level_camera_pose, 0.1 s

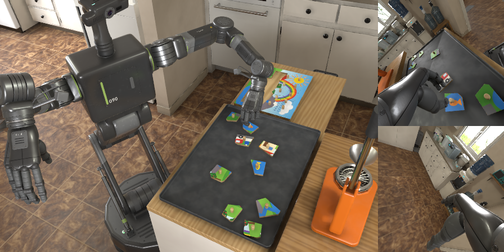R -402 642 535, 0 100 0, 14 0 -99, 96, tips 15 -12 123, 21 106 124, 4 106 125, -13 107 122, -28 104 102. L 166 1031 1122, 0 100 1, 47 -1 88, 27, tips 15 -26 124, 24 -68 126, 6 -68 126, -10 -40 66, -21 -39 59. Base. Camera 1102, -6 68 73, 100 8 0
R399660384500600500514500401096t500500500i500500500m500500500r500500500l500500500 L541758530500600501547499588027t500500500i500500500m500500500r500500500l500500500 B500500500

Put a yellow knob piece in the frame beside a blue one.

R400661384500600500514500401096 L537759518500600500564500577027
